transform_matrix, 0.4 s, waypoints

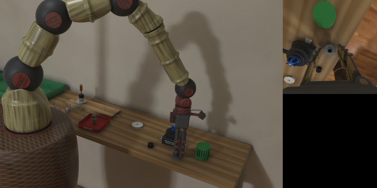R 539 -298 42, -1 0 -100, -70 -71 0, 59. Camera -360 -995 792, 63 66 -41, 74 -67 5
matrix: 0.712 -0.702 -0.007 0.539 -0.702 -0.712 0.004 -0.298 -0.008 0.002 -1.000 0.042; gripper: 0.059

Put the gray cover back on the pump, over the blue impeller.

matrix: 0.712 -0.702 -0.004 0.539 -0.702 -0.712 0.002 -0.298 -0.004 0.001 -1.000 0.024
